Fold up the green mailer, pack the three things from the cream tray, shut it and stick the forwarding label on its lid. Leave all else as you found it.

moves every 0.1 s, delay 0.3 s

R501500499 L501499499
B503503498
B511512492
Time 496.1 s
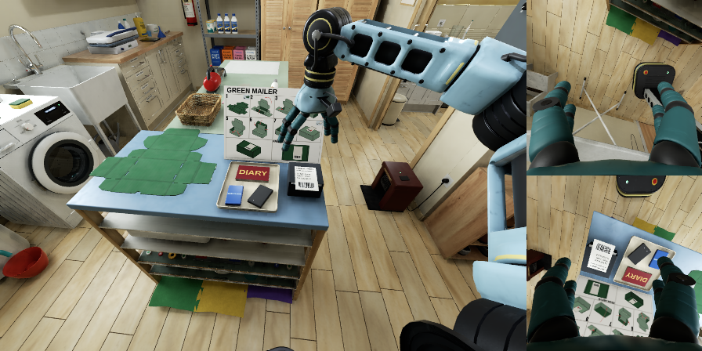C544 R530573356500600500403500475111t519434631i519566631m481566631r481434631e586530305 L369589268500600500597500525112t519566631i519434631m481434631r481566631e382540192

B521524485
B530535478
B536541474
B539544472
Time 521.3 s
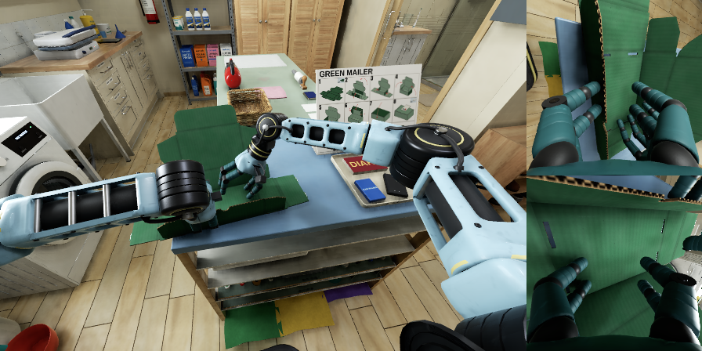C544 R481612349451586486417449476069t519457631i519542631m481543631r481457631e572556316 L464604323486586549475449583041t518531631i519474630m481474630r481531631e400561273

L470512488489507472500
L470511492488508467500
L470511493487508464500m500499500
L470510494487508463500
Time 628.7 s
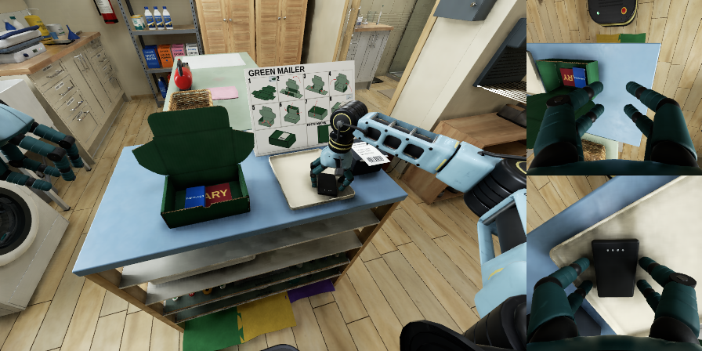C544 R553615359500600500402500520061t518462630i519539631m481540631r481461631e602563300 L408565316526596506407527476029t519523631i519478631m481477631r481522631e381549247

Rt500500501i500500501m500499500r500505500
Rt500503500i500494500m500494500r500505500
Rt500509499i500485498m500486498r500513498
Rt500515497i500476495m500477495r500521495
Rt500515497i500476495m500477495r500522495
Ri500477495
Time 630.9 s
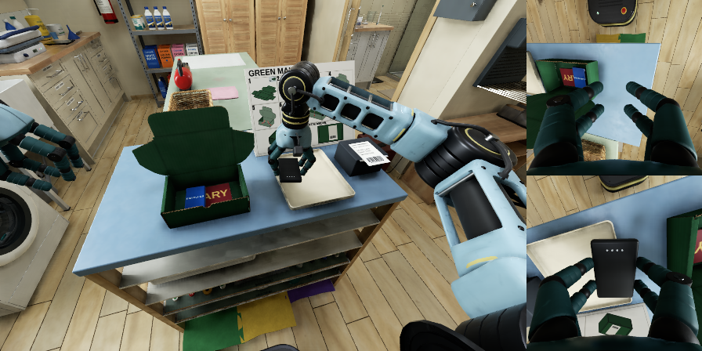C544 R517593351501600500400501499052t518467631i519535631m481535631r481467631e580555312 L408565316526596506407527476029t519523631i519478631m481477631r481522631e381549247

R425498492501488501500
R430499492501489501500
R451499494
hold
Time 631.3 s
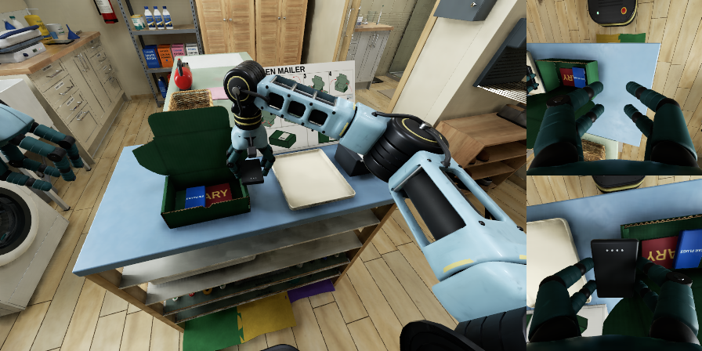C544 R487592348501600499401501483052t518467631i519535631m481535631r481467631e551553316 L408565316526596506407527476029t519523631i519478631m481477631r481522631e381549247

hold
R503500500
hold
R501502499
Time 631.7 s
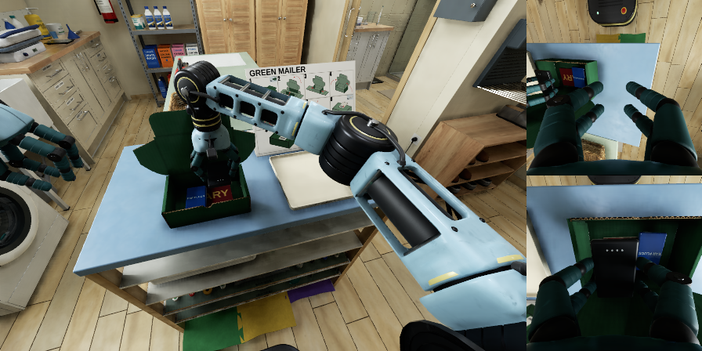C544 R472592346501600499403501475052t518467631i519535631m481535631r481467631e539551314 L408565316526596506407527476029t519523631i519478631m481477631r481522631e382549247

R500513500
R501526500
R502536500501499501500
R502538500
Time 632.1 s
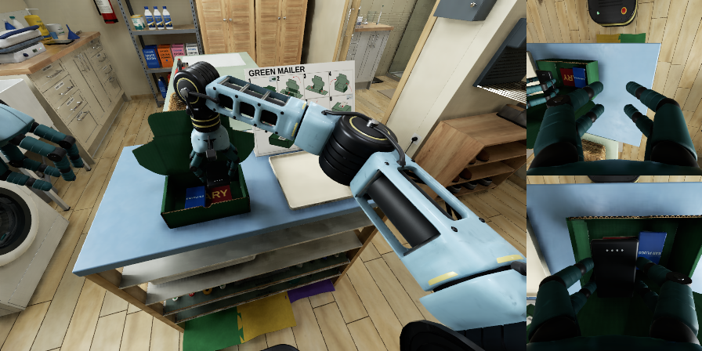C544 R471592346500600500403500475052t518467631i519535631m481535631r481467631e539552314 L408565316526596506407527476029t519523631i519478631m481477631r481522631e381549247

R502534500
R502528499
R501522499
R501516499
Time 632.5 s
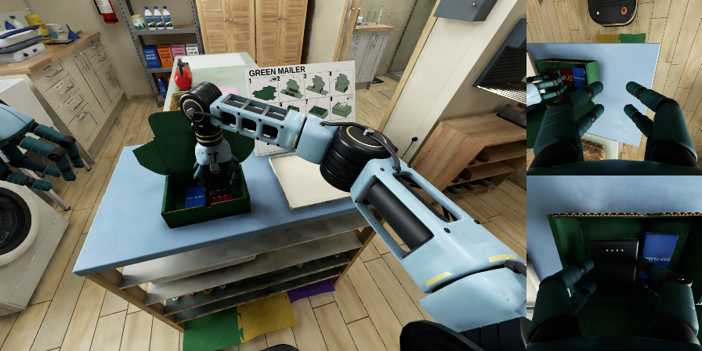C544 R471603347500600501403500475052t518467631i519535631m481535631r481467631e541556314 L408565316526596506407527476029t519523631i519478631m481477631r481522631e381549247

hold
R502503499
hold
hold
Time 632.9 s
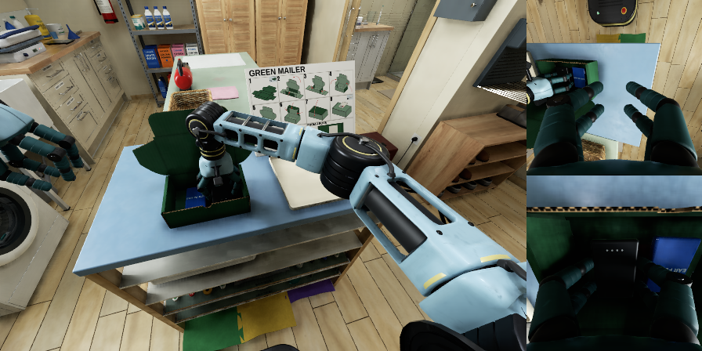C544 R471613347500600501403500474052t518467631i519535631m481535631r481467631e541561314 L408565316526596506407527476029t519523631i519478631m481477631r481522631e381549247

R502501499t500507499i500488498m500489498r500511498
R502501499500501500500t500499500i500499500m500499500r500499500
Rt500498500i500502500m500502500r500498500
Rt500496500i500504500m500504500r500496500
R502500499500501500500t500492500i500508500m500508500r500492500
R502497499t500491500i500509500m500508500r500491500
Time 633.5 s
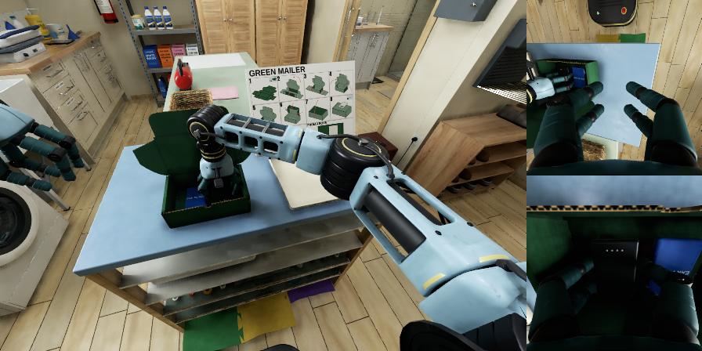C544 R471613347500600501403500475054t518465631i519536631m481536631r481465631e541561314 L408565316526596506407527476029t519523631i519478631m481477631r481522631e381549247

R502483499t500492500i500509500m500507500r500491500
R501465499500499501500t500494500i500504500m500502500r500494500
R501452499t500499500i500499500m500499500r500498500
R501451499500499500500t500502500m500498500r500502500
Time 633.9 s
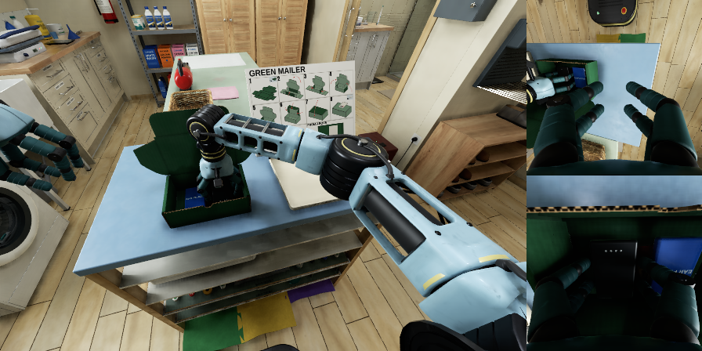C544 R471613347500600500403500476066t518459631i519541631m481542631r481460631e541561314 L408565316526596506407527476029t519523631i519478631m481477631r481522631e382549247

R501466499m500498500
R501482499t500502500
hold
hold
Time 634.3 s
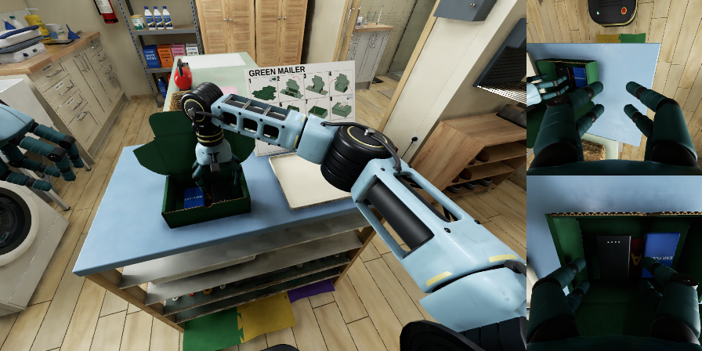C544 R471599347499600500403499475072t518455631i519544631m481544631r481455631e541555314 L408565316526596506407527476029t519523631i519478631m481477631r481522631e381549247

hold
hold
hold
R502500499
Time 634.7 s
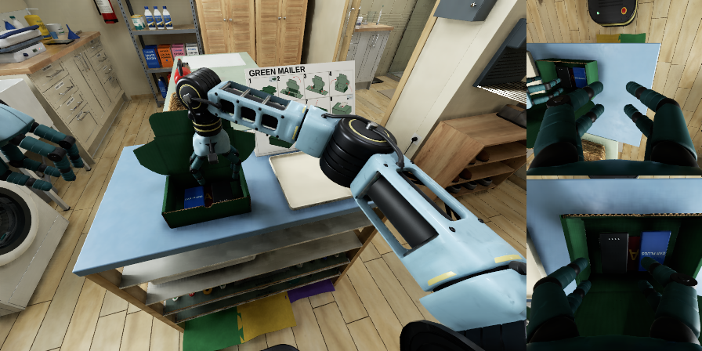C544 R471595347500600500403500475070t518457631i519543631m481543631r481457631e540553314 L408565316526596506407527476029t519523631i519478631m481477631r481522631e381549247

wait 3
R515484499502485503500t500506500i500494500m500494500r500506500 L506500510505514501500t500496500i500503500m500504500r500497500e504495507
R529469498504470507500t500512500i500488500m500488500r500512500 L511501522509529501500t500494499i500508498m500508498r500491498e510493518
R540457498505459509500t500512500i500488500m500488500r500512500 L515501531513540502500t500497500i500503500m500503500r500497500
R543455498505456510500t500512500i500488500m500488500r500512500 L518501533514542502500t500494498i500510497m500510497r500490497
R542455500505456509500t500512500i500488500m500488500r500512500 L516501533515543502500t500501500i500499501m500499501r500502501
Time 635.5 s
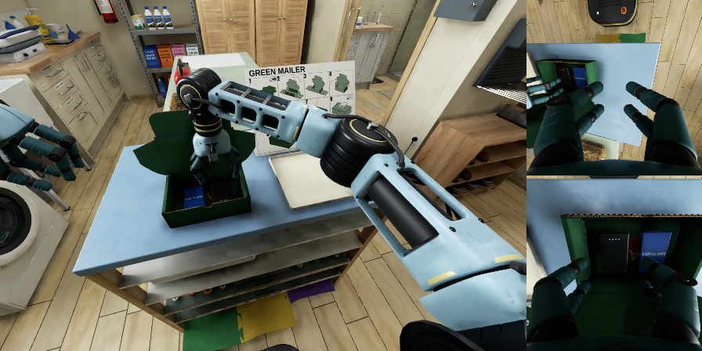C544 R474593347498600501406499466064t518460631i519541631m481541631r481459631e546552315 L409566318527596506405527484026t519521631i519479631m481479631r481521631e383548249

R541457504505456509500t500511500i500488500m500488500r500512500 L514502532515543501500t500501501i500498501m500498501
R540463515505456509500t500502499i500496499m500496499r500504499 L514502532515543501500
R539469526505455509500t500507498i500489497m500489497r500511497 L515502533515542502500
R529479536505455509500t500502499i500497499m500497499r500503499 L515502533515542502500
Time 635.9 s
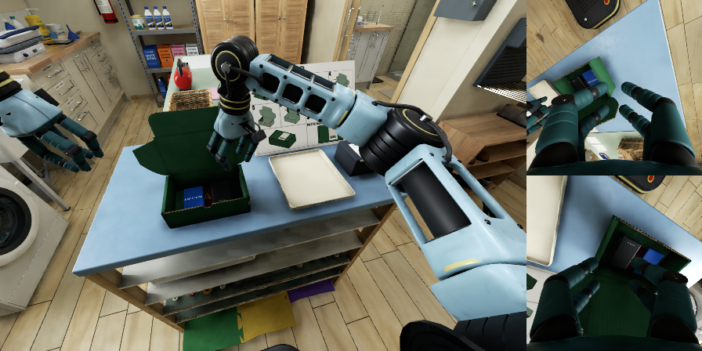C544 R485579347486599504430493428038t518474631i519528631m481528631r481472631e559549316 L413566328528596507408525530015t519517630i519485629m481485629r481515629e386547256

R516487541505456509500t500507499i500490498m500490498r500510498 L515502533515542502500
R498498543506458509500t500499502i500501502m500501502r500499502 L514504531514540502500
R485507540506463508500t500502500i500496499m500496499r500505499 L514507528513536502500
R481518525505475505500t500498502i500503502m500504502r500496502 L513516519509524501500
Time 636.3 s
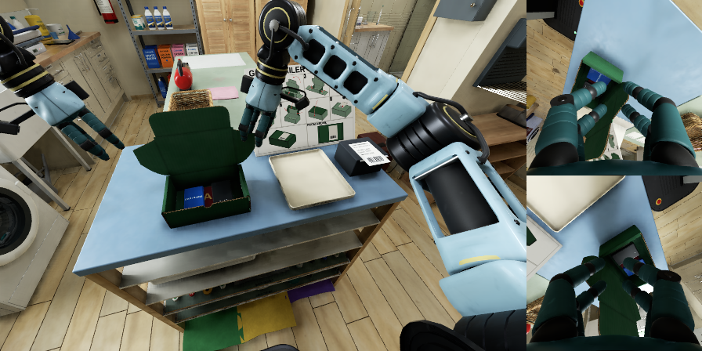C544 R497568354474597499478493403020t518481630i519518629m481518630r481482630e568548315 L418567340531595508435515575021t519519631i519482631m481482631r481519631e394546266

R483527510t500499500r500497501 L513525510505512501500
R486532499m500503501 L513531503
R489532495t500499500 L513531500
R493522496i500501500 L509521500501500500500
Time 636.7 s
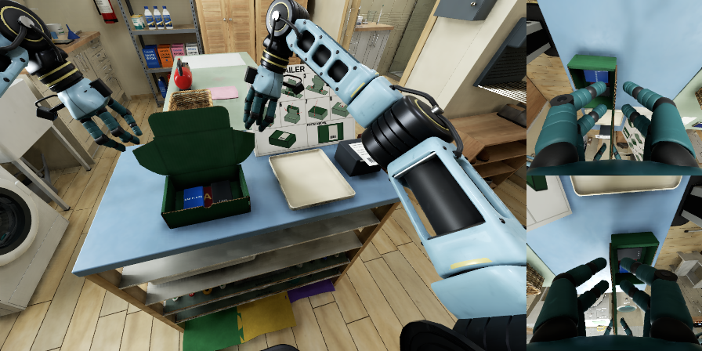C544 R495569368467594490523498403017t518483631i519516630m481516630r481485630e555545315 L422569349534594507473502596021t519519631i519482631m481482631r481519631e405545273

L504511500
R499502498
R500500498 L501500498
hold
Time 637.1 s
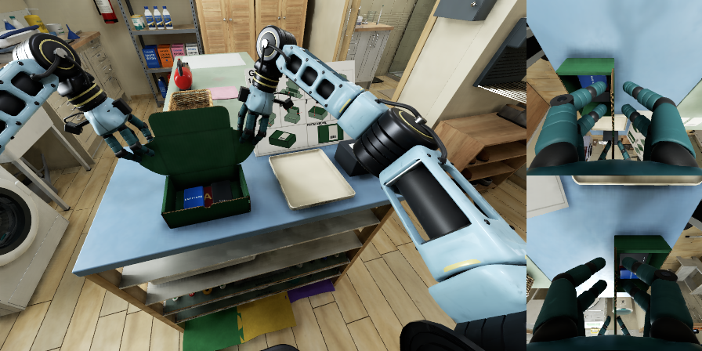C544 R490580368467594491526500403021t518481631i519519631m481519631r481481631e555551316 L427580351533594508476500597021t519519631i519482631m481481631r481519631e403551273

hold
hold
hold
Rt500505500i500495500m500495500r500505500 Lt500494500i500504500m500505500r500495500
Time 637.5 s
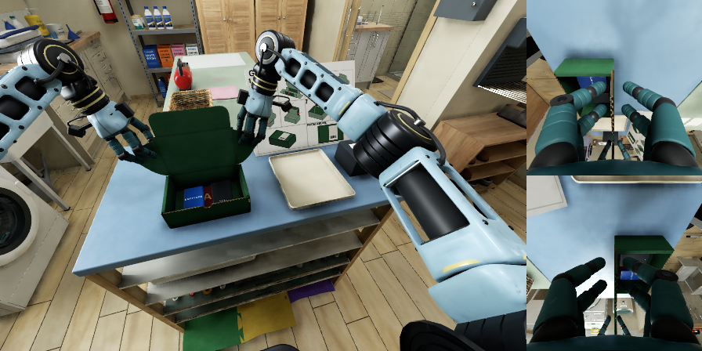C544 R490580368467594491526500403022t518481631i519519631m481519631r481481631e555551316 L427580351533594508476500597021t519519631i519482631m481481631r481519631e403551273

L501499498500501500500
Rt500505500i500495500r500505500 Lt500494500i500504500m500505500r500495500
R501500499500501500500t500505500i500495500m500495500r500505500 Lt500494499i500504500m500505500r500495500
Rt500505500i500495500m500495500r500505500 L500499499501501500500t500494499i500504500m500505500r500495500
R501500498499501500500t500505500i500495500r500505500 Lt500495500i500504500m500505500r500495500
R501499498t500505500i500495500m500495500r500505500 Lt500496500i500504500m500505500r500495500
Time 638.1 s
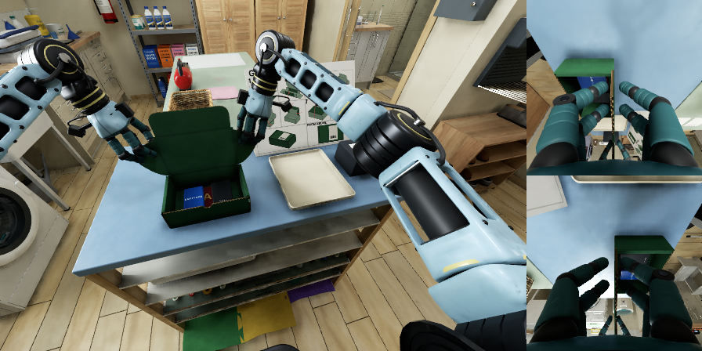C544 R490580368467594491526500403013t518486631i519515631m481515631r481485631e555551316 L427580351533594508477500597012t519513631i519485631m481486631r481515631e403551273

Rt500505500i500495500m500495500r500505500 L501500498500501500500t500496500i500504500m500505500r500495500
R501499499500501500500t500505500i500495500m500495500r500505500 Li500504500m500505500r500495500
Rt500503499i500495498m500496498r500504498 Lt500498499i500503499m500504498r500496498
Rt500507496i500488494m500488494r500511494 Lt500493496i500510495m500511494r500489494
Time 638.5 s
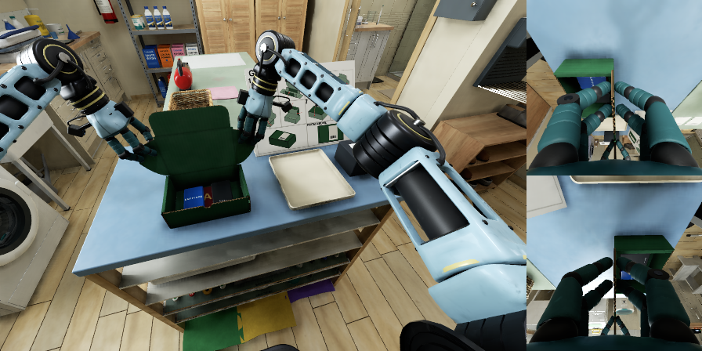C544 R490580368467594490525499403001t518492631i519509631m481509631r481491631e555551316 L427580351534594508478500597002t519507631i519489631m481491631r481509631e403551273

Rt500512493i500481489m500481489r500517490 L501500499t500489494i500517491m500517490r500482490
Rt500512493i500481489r500518490 Lt500488494i500518491m500518490r500481490
R501499498r500517491
Li500517491
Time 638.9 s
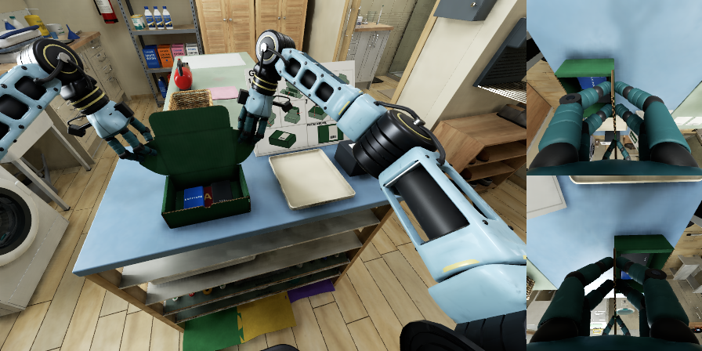C544 R490580368467594491524499403000t518493632i519508632m481508631r481493631e555551316 L427580351534594508478500598000t519506631i519491631m481493631r481508631e403551273

hold
L501499498
L501498497
hold
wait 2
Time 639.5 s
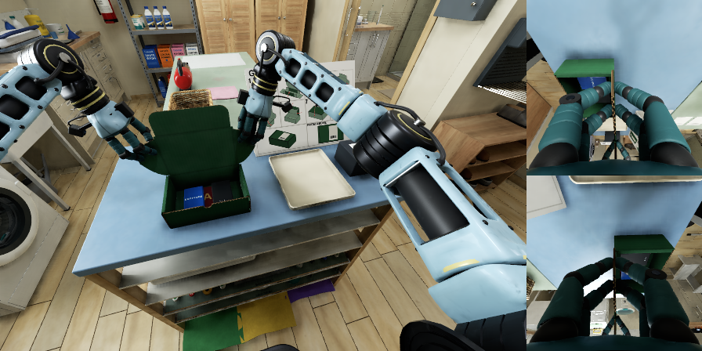C544 R490581368467594491524499403000t518494630i519507631m481507631r481494631e556551316 L427580351534594508478500598000t519505630i519491630m481493631r481507631e403551273

R501499493502512500500 L502500494501486500500
R501499487503525501500 L503500490502471501500
R501499481504535501500 L505500485503461500500
R500499480504539502500 L507500483503459500500
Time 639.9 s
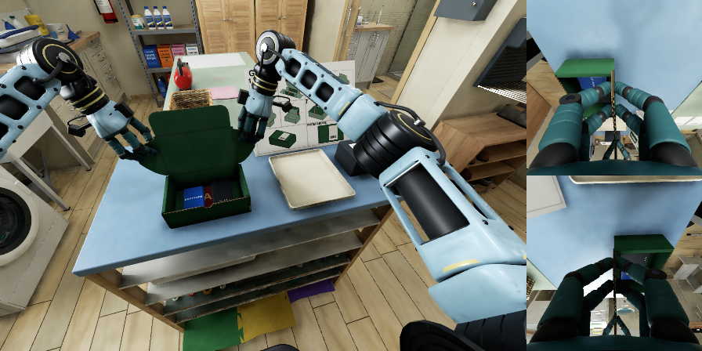C544 R490580367467594491524499403000t518493630i519507631m481507631r481494631e557552316 L427580351534594508478500597000t519505630i519491630m481493631r481507631e402551272

R499500481503540502500 L509500485503460499500
R497501483502540503500 L510501487503460498500
R496501484501540504500 L511502488503460498500
R495501485502540504500i500484491 L512501489504460497500
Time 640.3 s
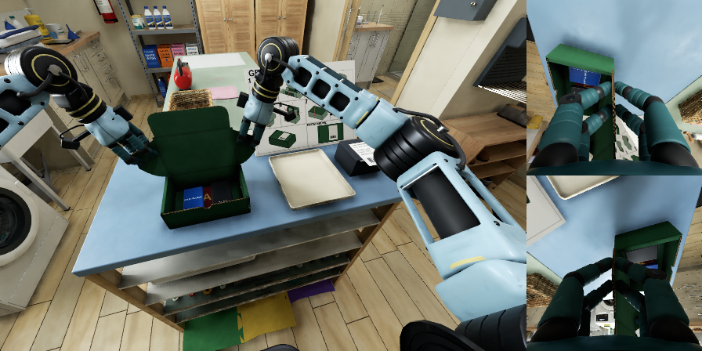C544 R490580363466593510483504402000t518493631i519506630m481508631r481494631e569555315 L428580347525594525438496578000t519505630i519492630m481493631r481507631e391554263

R493501486502540504500 L513501490504460497500
R492501487502540504500 L514502492504460497500
R491501488502540505500 L514502494504460497500
R490501490502540505500 L515502496504460496500
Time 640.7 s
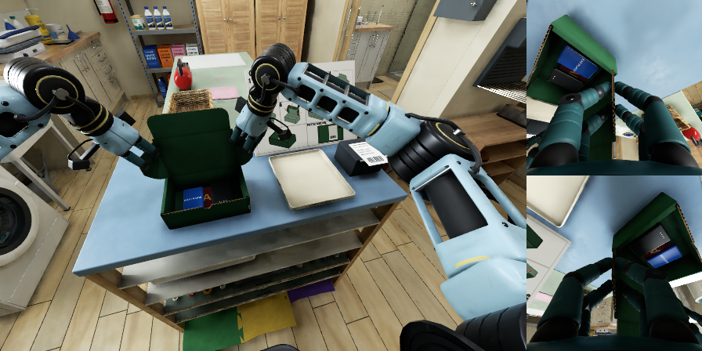C544 R489581359470592526444505417000t518493631i519506630m481508631r481494630e572555315 L431581344513592537411494546000t519505630i519492630m481493631r481507631e388554260

R489501491502540506500 L515502498504460496500e513494515
R490501492503538506500 L514502498505462496500
R494503491507526506500 L511504495509474498500
R500505489511512506500 L507506491513488501500
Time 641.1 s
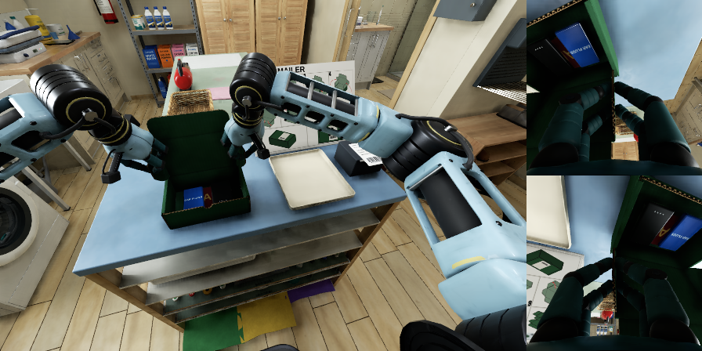C544 R486582355482590540412503453000t518493630i519507630m481508631r481494630e568553316 L435581342496590544400497499000t519505630i519492630m481493631r481507631e390554262

R504507488514500504500 L504508488515500504500
R506507488515494503500 L502509487514506505500
R506508489515493502500 L501509488513507506500
R505508490514494502500 L501510489513507505500
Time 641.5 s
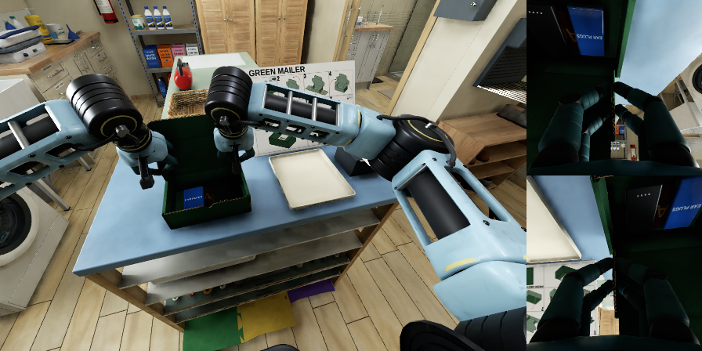C544 R484583352491584553401498485000t518493630i519507630m481508631r481494630e565554316 L439583340483584551406502465000t519505630i519492630m481493631r481507631e391553263

R504508491513495501500 L501510490512505505500
R504507492512497501500e509514498 L501509491511504505500e494507492
R503506493511497501500e506519498 L501509493510503504500
R503506494509498501500e504520498 L501508494508503504500
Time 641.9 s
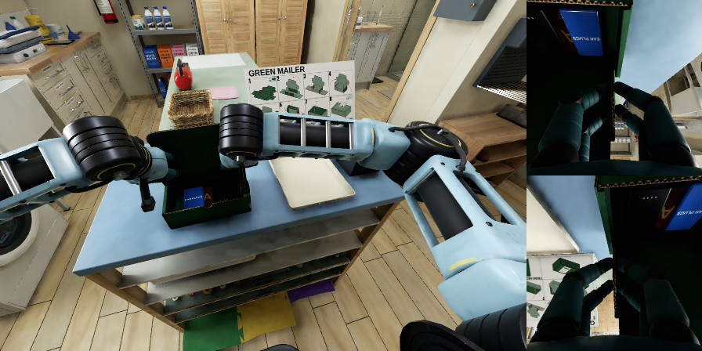C544 R485585349485574565402499478000t518493630i519507630m481508631r481494630e569556315 L439585337482575564404501472000t519505630i519492630m481493631r481507631e387555258

R502504496506498501500e503513498
R501502497e501506499 L500504498502501502500
hold
hold
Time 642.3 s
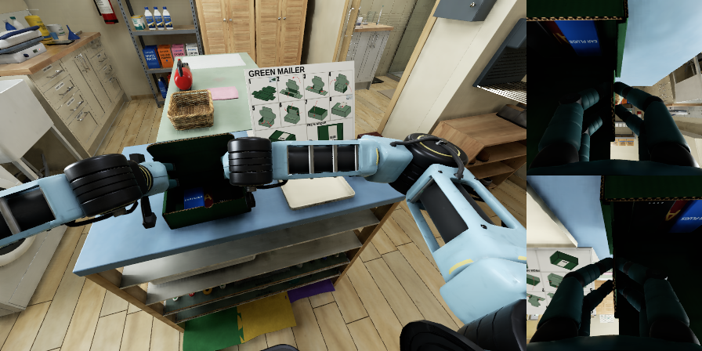C544 R486588347481565574403501474000t518493630i519507630m481508631r481494630e572562315 L439587335481565574403500476000t519505630i519492630m481493631r481507631e384558254

R500499499 L500502500500500500500
hold
hold
Rt500509496i500487494m500486493r500512494
R500499499500501500500t500503499i500496498m500495498r500504498
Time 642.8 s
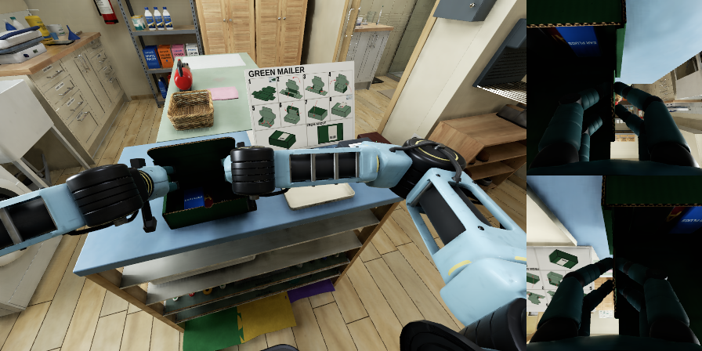C544 R487589347480563575404501473000t518493630i519507630m481508630r481494630e573563315 L439588334481563575403499476000t519505630i519492630m481493631r481507631e384558254

R500499499500501501500t500499500i500501500m500501500r500499500
Rt500497500i500503500m500503500r500497500
Rt500495500i500505500m500505500r500495500
R501499497t500483500i500517500m500518500r500482500e501504500
R504499486t500470499i500527500m500527500r500471500e500510499
R508499474499500500500t500469499i500529500m500529500r500470500e501517498
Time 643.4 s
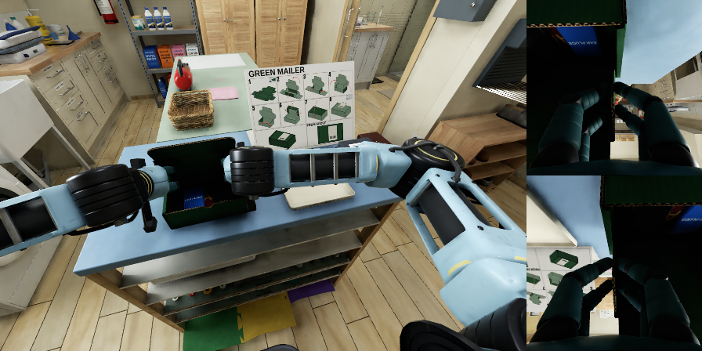C544 R487588347480563575403501474001t518491631i519509631m481510631r481492631e572563315 L439588335481563575403499476000t519505630i519492630m481493631r481507631e384558254

R512498471494500503500t500481500i500521500m500520500e505523495
R516498476487502507500t500493500e512524493
R519498489477504514500e522524489
R522498499469505519500t500501500e530521485
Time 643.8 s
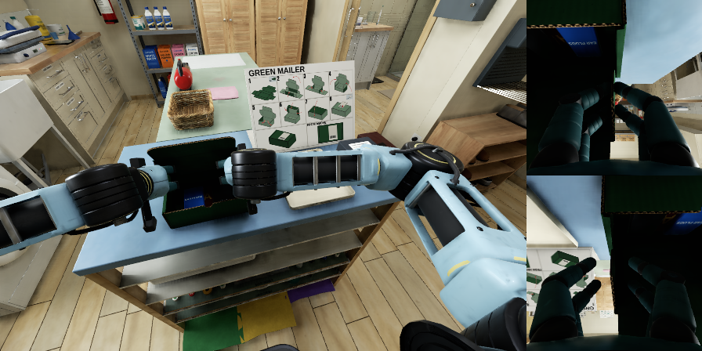C544 R488588343480563575403500474051t518463631i519531631m481532631r481468632e573565314 L439588334481563575403499476000t519505630i519492630m481493631r481507631e384558254

R523498506464506523500
R524497508462506524500
R524497508462506525500
R523497509462506525500
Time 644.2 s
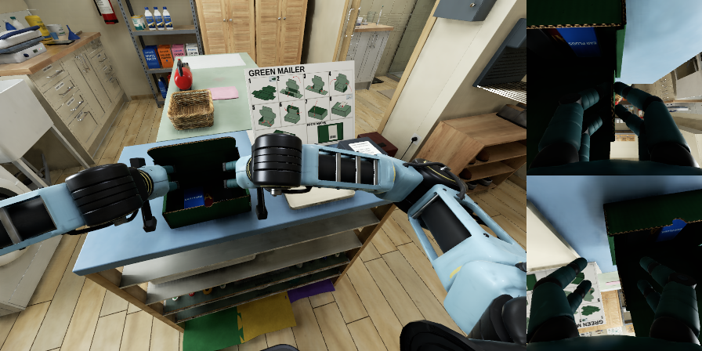C544 R493587337473575560404482479069t518456631i519542631m481543631r481457631e579573311 L439588335481563576403499477000t519505630i519492630m481493631r481507631e384558254

R517498511462506525500
R510500514462506524500
R501503517462506524500
R494505518462507524500
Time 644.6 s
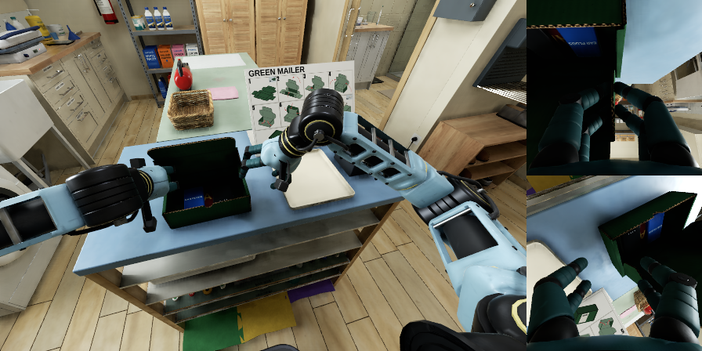C544 R501587339452584526413450502069t518457631i519543631m481543631r481457631e591578304 L439588335481563576403499477000t519505630i519492630m481493631r481507631e384558254

R491506519463507524500
R489506519463507524500
R489507519463506525500
R488507517464506524500
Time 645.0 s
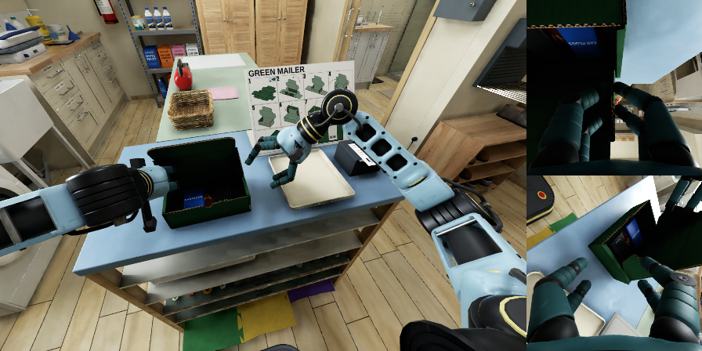C544 R502587344429571493432435535069t518457631i519543631m481543631r481457631e591583302 L439588334481563575403499476000t519505630i519492630m481493631r481507631e384558254

R485506512470505519500
R480505506479504514500
R473502499489503508500
R470502495
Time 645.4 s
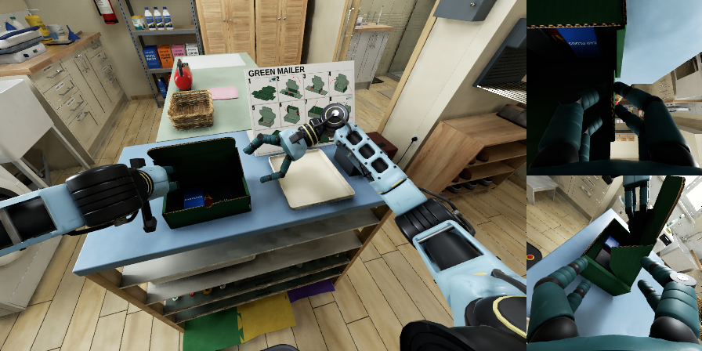C544 R497589350410535472457444571069t518457631i519543631m481543631r481457631e582592302 L439588334481563575403499476000t519505630i519492630m481493631r481507631e384558254

R472503494499501501500
R478504496
R486504498
hold
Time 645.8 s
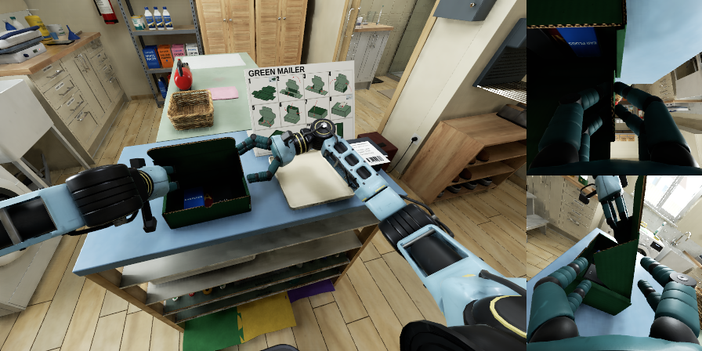C544 R488590351407522471464451580069t518457631i519543631m481543631r481457631e576595302 L439588334481563575403499476000t519505630i519492630m481493631r481507631e384558254

R499500499
hold
hold
L500500499500500500500
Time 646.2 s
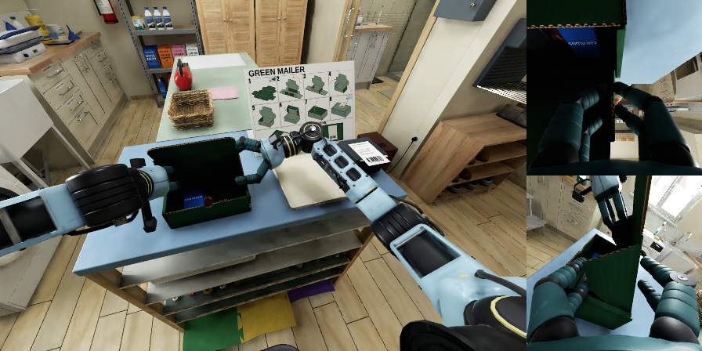C544 R483591350407522471464452580069t518457631i519543631m481543631r481457631e574595302 L439588334481563575403499476000t519505630i519492630m481493631r481507631e384558254

hold
hold
hold
L500499499500500500500
hold
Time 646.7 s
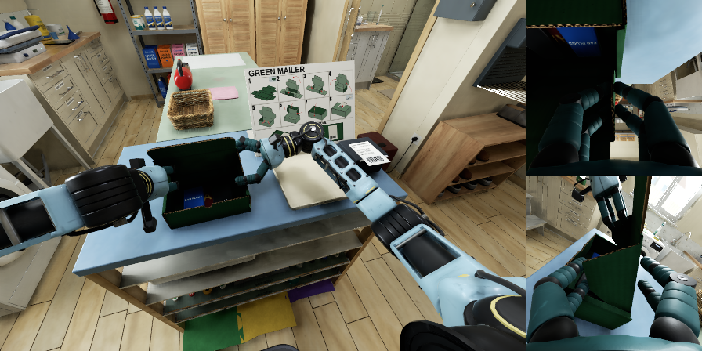C544 R483591350407522471464452580069t518457631i519543631m481543631r481457631e574595302 L439588334481563576403499476000t519505630i519492630m481493631r481507631e384558254

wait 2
Rt500501500i500499500m500499500r500501500 Lt500490495i500515492
R500501499t500503500i500496500m500497500r500504500 L500501499t500495498i500507497m500509496r500491496
R500503499t500507500i500489500m500489500r500511500 L500501500500501501500t500501500i500499500m500499500r500501500
Rt500503500i500496500m500497500r500504500 L500501500499501501500t500502500i500498500m500498500r500503500
Rt500499500i500502500m500501500r500499500 Lt500504500i500496500m500496500r500504500
Lt500513500i500488500m500489500r500512500
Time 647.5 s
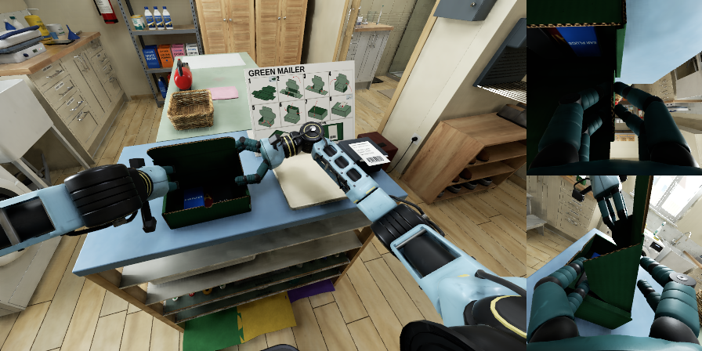C544 R483592350407522471464451580063t518460631i519539631m481540631r481461631e574595302 L439588334481563576403499477000t519506631i519491630m481492631r481507631e384558253

Rt500498500r500496500 L501498498500500501500t500519500i500486501m500484500r500515500
Rr500496500 L504488487500500500500t500518499i500490500m500488500
Rr500495500 L507475477500501500500t500507500i500495500r500507500
L510464472496507504500t500500501i500498500
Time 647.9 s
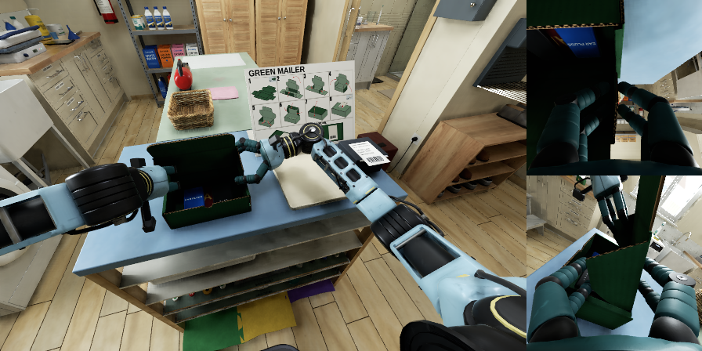C544 R483592350407522471464452580066t518460631i519542631m481541631r481462631e574596302 L439588334481563575403498477015t519515631i519484630m481486631r481514631e384558254

Ri500498500r500495500 L512460473491516510500t500497501
Rr500494500 L514457478486526516500
Ri500497500 L516456482482533519500
Rr500494500 L517457489480537521500e510468508
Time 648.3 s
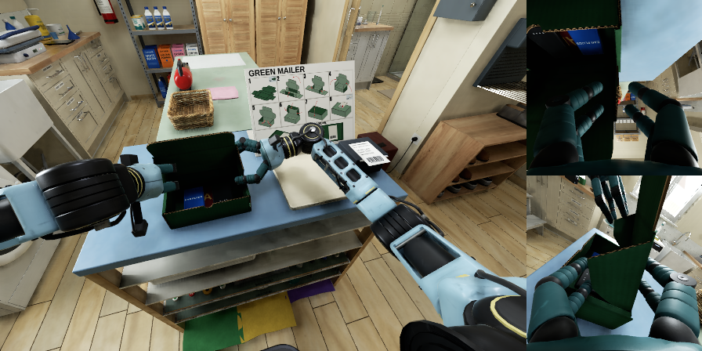C544 R483592350407522471464452580067t518459631i519543631m481541631r481462631e574596302 L442580327483564575402495482033t519526631i519477631m481476631r481524631e383556252

Ri500496500r500493500 L518460498479538522500e517470518
Rr500493499 L518466515480539523500
Ri500495500r500493499 L518473530480538523500
L517479541480538522500
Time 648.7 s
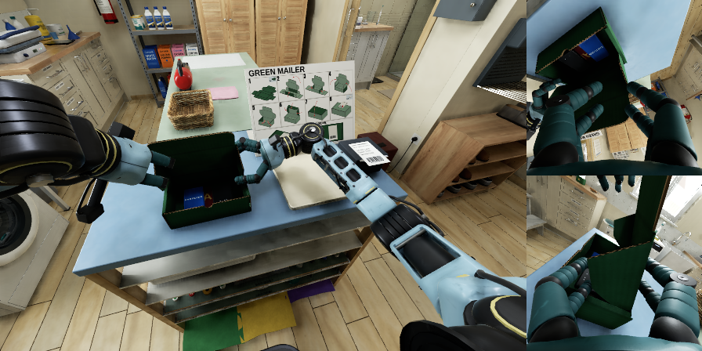C544 R483592350407522471464451580067t518459631i519543631m481541631r481461631e574595302 L447566322494577564406473523032t519524631i519476631m481476631r481524631e385546253

L518482543480538522500
Ri500495500 L517484542481537521500
Rr500494500 L516488538484533520500
L511503525490523514500
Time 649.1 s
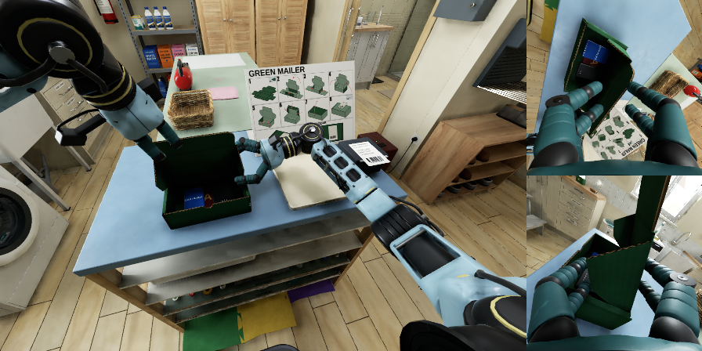C544 R483592350407521471464452580066t518459631i519542631m481541631r481460631e574596302 L453557332497590544437463569032t519524631i519476631m481476631r481524631e396538264

L506519510
Ri500495500 L503524495502503503500
L502520486505500502500
L504514482507500502500
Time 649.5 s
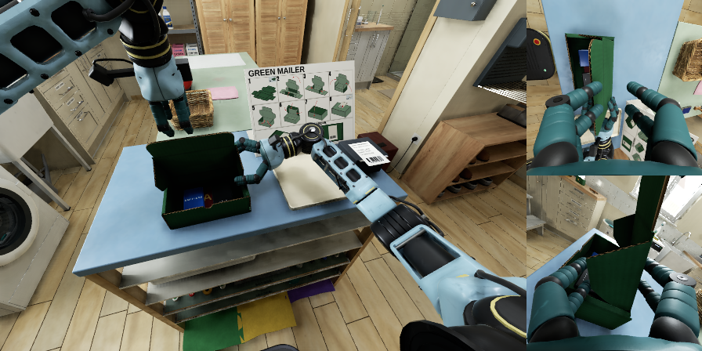C544 R483592350407521472465452580065t518459631i519541631m481541631r481460631e574596302 L458556343490595529475470592032t519524631i519476631m481476631r481524631e414532276

Ri500499500 L505513481507500502500
Ri500503500 L505515483507500502500m500498501
Rr500493499 L504517486507500502500
L503520489507500502500i500498501m500497501
